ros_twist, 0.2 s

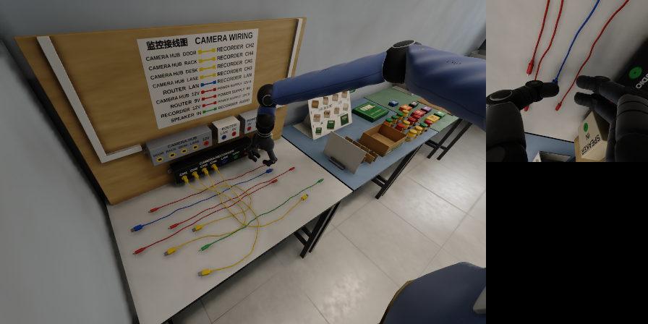R 783 -458 98, 6 -11 -99, 98 21 3, 24, tips 0 -24 158, 15 23 160, -15 23 160. Base. Camera 288 185 822, 51 -53 -68, -68 -73 6

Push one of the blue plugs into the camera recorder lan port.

twist: {linear: {x: -0.057, y: -0.147, z: -0.059}, angular: {x: -0.04, y: 0.06, z: -0.99}}
gripper: {position: 0.024}
thumb: {thumb_x: 0.000, thumb_y: 0.000, thumb_z: 0.000}
index: {index_x: 0.000, index_y: 0.000, index_z: 0.000}
middle: {middle_x: 0.000, middle_y: 0.000, middle_z: 0.000}
cmd_vel: {linear: {x: 0.000, y: 0.000}, angular: {z: 0.00}}
